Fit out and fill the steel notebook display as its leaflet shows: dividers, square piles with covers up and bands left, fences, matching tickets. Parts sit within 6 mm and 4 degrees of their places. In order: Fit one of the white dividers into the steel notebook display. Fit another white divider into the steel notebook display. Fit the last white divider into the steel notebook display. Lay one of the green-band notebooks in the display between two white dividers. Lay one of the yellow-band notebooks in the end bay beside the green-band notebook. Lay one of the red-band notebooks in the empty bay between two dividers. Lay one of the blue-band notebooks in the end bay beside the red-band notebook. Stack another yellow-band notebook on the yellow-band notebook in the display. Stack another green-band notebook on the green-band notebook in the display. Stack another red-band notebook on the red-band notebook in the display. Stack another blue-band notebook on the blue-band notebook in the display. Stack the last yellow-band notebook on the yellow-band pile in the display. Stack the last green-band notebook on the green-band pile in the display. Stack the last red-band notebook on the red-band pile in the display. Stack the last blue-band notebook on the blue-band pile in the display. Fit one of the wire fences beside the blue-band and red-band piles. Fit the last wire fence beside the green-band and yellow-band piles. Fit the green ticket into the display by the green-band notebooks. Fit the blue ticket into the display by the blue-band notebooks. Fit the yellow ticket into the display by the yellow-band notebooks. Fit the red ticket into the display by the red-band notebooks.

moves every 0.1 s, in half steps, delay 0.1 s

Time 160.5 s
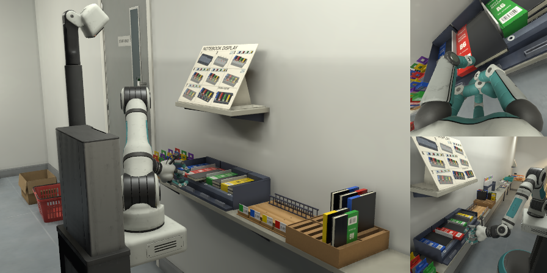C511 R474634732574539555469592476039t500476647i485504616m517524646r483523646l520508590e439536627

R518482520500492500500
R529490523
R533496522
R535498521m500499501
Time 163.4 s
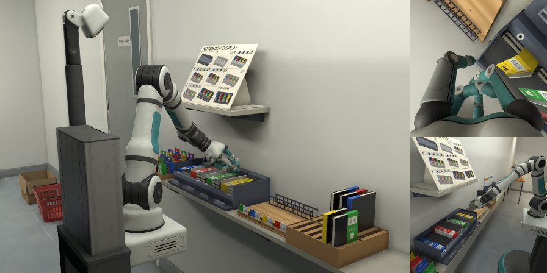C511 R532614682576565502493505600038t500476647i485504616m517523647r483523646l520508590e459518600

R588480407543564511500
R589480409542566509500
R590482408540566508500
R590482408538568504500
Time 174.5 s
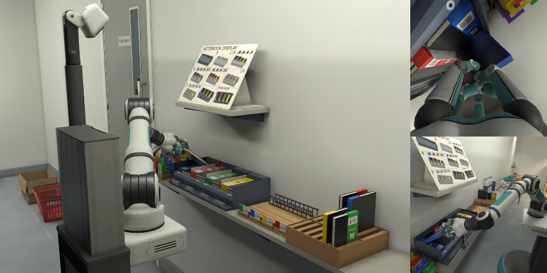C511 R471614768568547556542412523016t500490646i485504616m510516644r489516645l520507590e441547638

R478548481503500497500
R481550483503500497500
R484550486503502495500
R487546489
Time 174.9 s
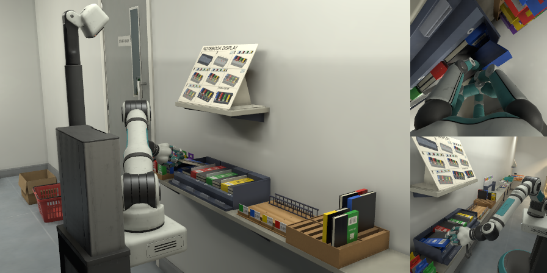C511 R466625764570543557539410520014t500488647i485504616m510513642r491515644l520507590e438550639

R492540492501500498500i496503494
R496534493i497503496r503491496
R496530495502500499500i498502497m496490495
R499516496i497503495r501491496
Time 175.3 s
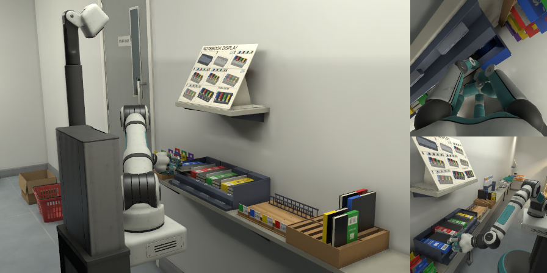C511 R464634763571540558536409518015t500488648i485503616m509514642r492515644l520507590e436554642

Ri496505492m497490495
Ri494507489
Ri498503497
R499498498
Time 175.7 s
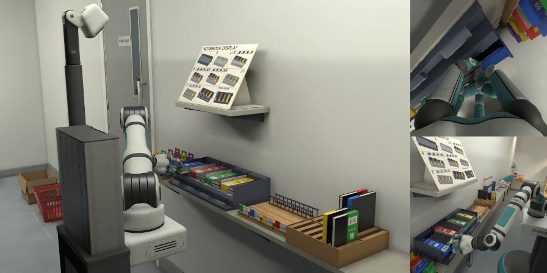C511 R464636763572539558536408518015t500487648i484505615m509513642r492515644l520508590e435555642

hold
Rt500489500m504506499r495505499
Rt500487501r494505499
Rt500487501r494504499
Rt500487500m506508502r493508502
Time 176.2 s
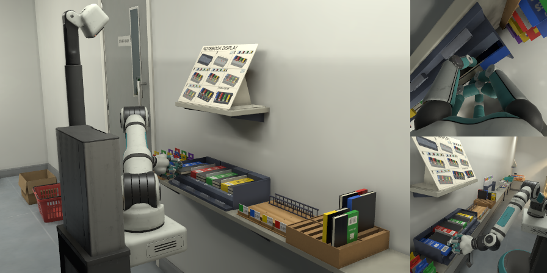C511 R464636763571540558536409518027t500478648i485504616m512517641r488518643l520508590e435555642

Rt500495498i498501496m505507504r496505503
Rt500503497m503504504r497504503
Rt500508496m501501503r499501502
Rm500500502
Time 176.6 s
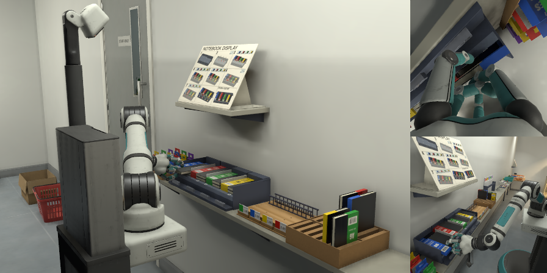C511 R464636763571540558537409518041t500473646i485504616m517524645r483524645l520508590e435555642

Rt500503499i498502497r500499501
Rt500500501
Rt500499502
Rt500498502
hold
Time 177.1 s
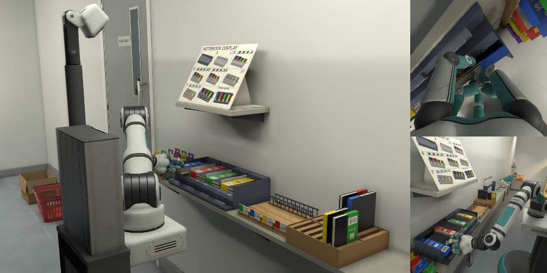C511 R464636763571540558537409518038t500477645i485504616m517524646r483523647l520508590e435555642

hold
hold
R501498498
hold
R501498496
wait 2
R484500486
R468500476
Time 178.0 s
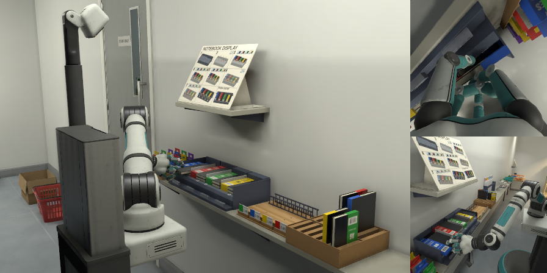C511 R464636763571540558537409518039t500475647i485504616m517524646r483523647l520508590e435555642

R471486477
R484474488
R502468499
R517474508500500500500
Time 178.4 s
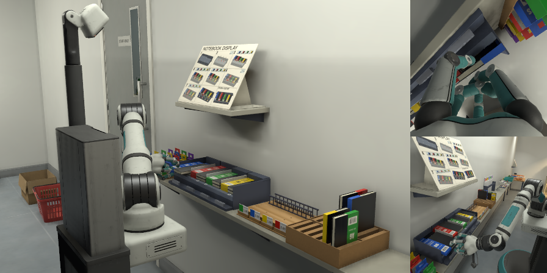C511 R459633759571540558537409518039t500475647i485504616m517524646r483523647l520508590e433552640

R527484515
R533492520
R535496521t500502499
R537498521t500503498
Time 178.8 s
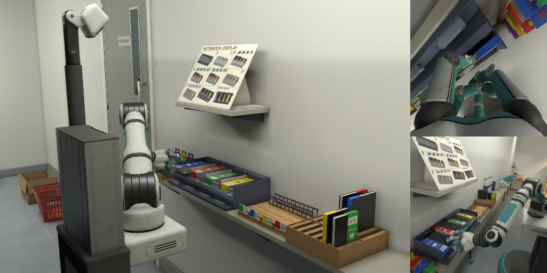C511 R463630762571540558537409518039t500475647i485504616m517524646r483523647l520508590e436552640

R530498517t500504497
R520496511t500504497
R509498504t500503499
R504498499t500501501
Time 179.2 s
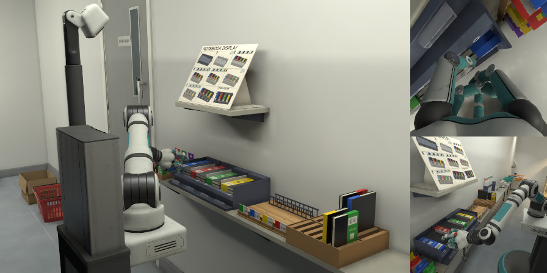C511 R470630767571540558537409518037t500478644i485504616m517524646r483523647l520508590e439555642

Rt500499503
Rt500496504
R501496496t500494504
R483488484t500492503
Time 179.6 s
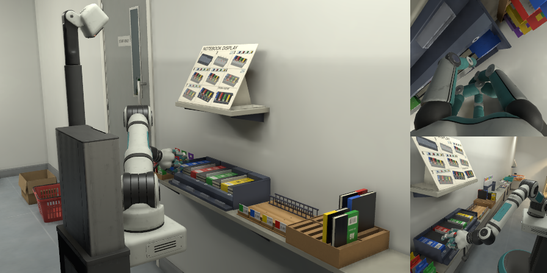C511 R470630767571540558537409519037t500479646i485504616m517524646r483523647l520508590e439555642

R469480469501502502500t500493502
R478476458499506511500t500499499
R508480448497512518500t500503498
R543482432494520523500t500504498
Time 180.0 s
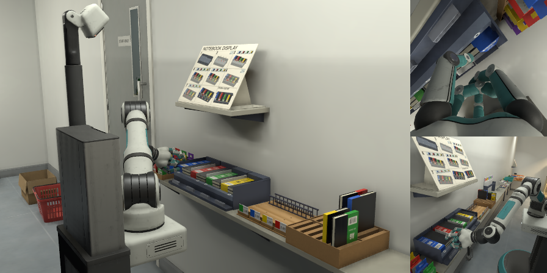C511 R466627762571543556540410518042t500471649i485504616m517524646r483523647l520508590e437549639

R568484416492526523500t500503499
R578484407491528519500
R579484403490528517500
R579484403490528517500
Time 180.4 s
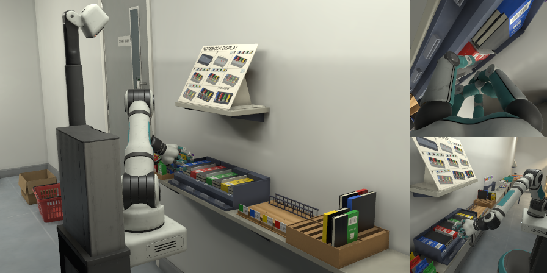C511 R479624744571556542556419514039t500475647i485504616m517524646r483523647l520508590e443538630

R581486403490528515500
R579486403492528515500
R578484401494528514500
R578484401493526512500
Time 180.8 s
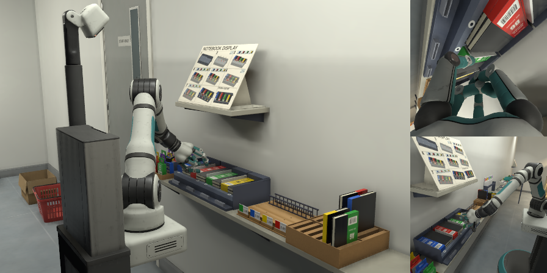C511 R496622723570567524568427506039t500476647i485504616m517524646r483523647l520508590e450528619

R578486401493526512500
R576486402493526512500
R576486400495526512500
R576488400496524509500
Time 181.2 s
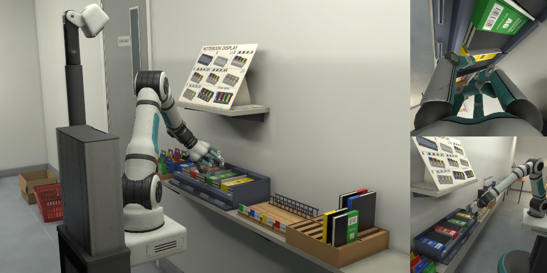C511 R513619701566575507575434495039t500476647i485504616m517524646r483523647l520508590e457522608

R576488400496524509500
R574488400496526509500
R574488400496524509500
R573488398496524509500
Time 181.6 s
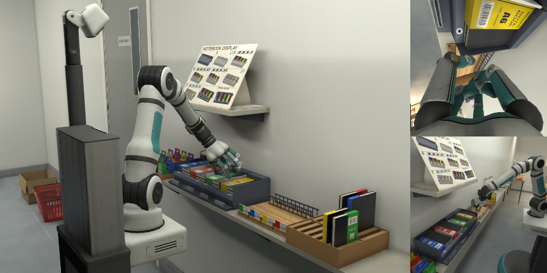C511 R529617678560580494578440482039t500476647i485504616m517524646r483523647l520508590e461518598

R573488398496526509500
R571490399498526509500
R571490399498524509500
R573488396498524509500
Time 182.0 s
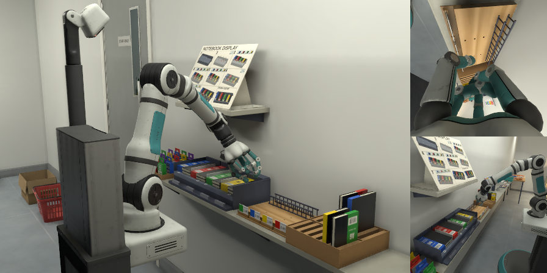C511 R545615656552584482578445469039t500476647i485504616m517524646r483523647l520508590e465516591

R573488396498524507500
R571490397500524506500
R571490399500524508500
R571490397500524508500
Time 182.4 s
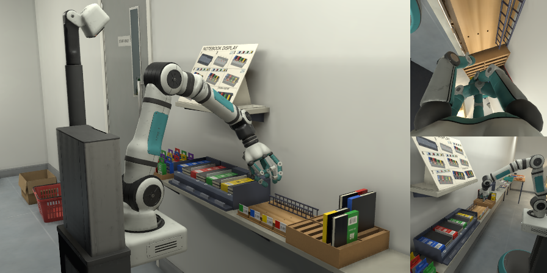C511 R561613633542587473574450455039t500476647i485504616m517524646r483523647l520508590e469515586

R570490395502524506500
R570488395503522503500
R568488396503522503500
R568490394504522505500
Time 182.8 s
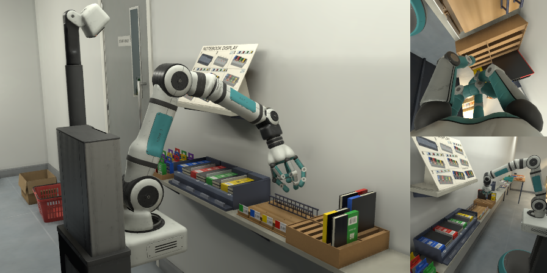C511 R577612610532589468568455442039t500476647i485504616m517524646r483523647l520508590e476516582

R567490392505520503500
R565490392506520500500
R562490395506520500500
R554490406506516498500
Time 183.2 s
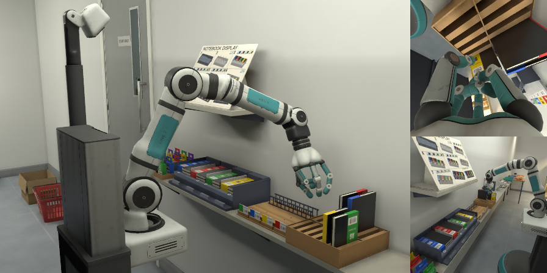C511 R590610590524591468560460431039t500476647i485504616m517524646r483523647l520508590e485519578

R543492424504512499500
R523494456502506499500
hold
R498498499499500498500
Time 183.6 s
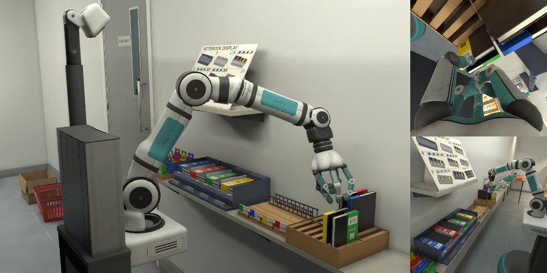C511 R601609571520593469552463423039t500476647i485504616m517524646r483523647l520508590e492522574

hold
R498500499
R496514499
R494528500
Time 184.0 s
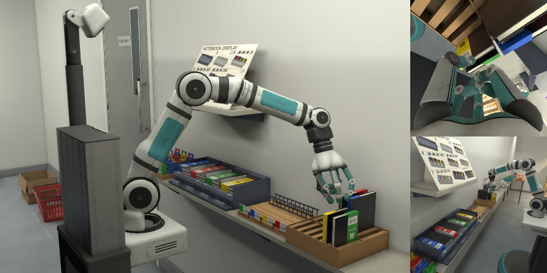C511 R601609571521593469551463423039t500476647i485504616m517524646r483523647l520508590e491522574

R496532501
R498530501
R499528498499500498500
R498526499
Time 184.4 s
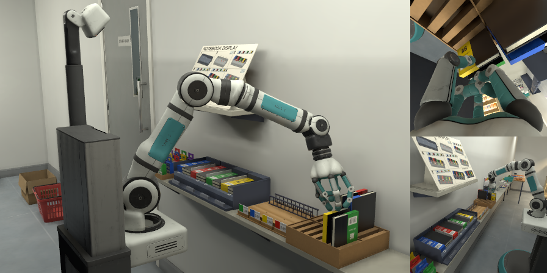C511 R600615571521593469551463423039t500476647i485504616m517524646r483523647l520508590e493523574

R498526499
R499524498
R498514499
R498504501
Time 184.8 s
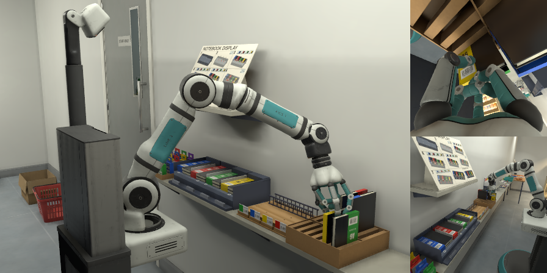C511 R601621571521593469551462423039t500476647i485504616m517524646r483523647l520508590e495524574

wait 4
R498498499
hold
hold
Rt500510500m496494501r504494501
Rt500516496m496494500
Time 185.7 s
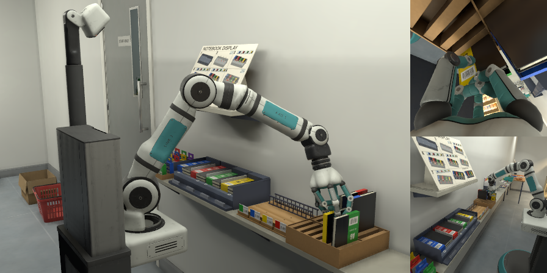C511 R600622571521593469551462423039t500476647i485504616m517524646r483523647l520508590e495524575

Rt500518493m493489495r509489494
Rt500520490m491488493r509488493
Rt500519489m492488492r509488492
Rt500517490i497502494m492488492r508488492
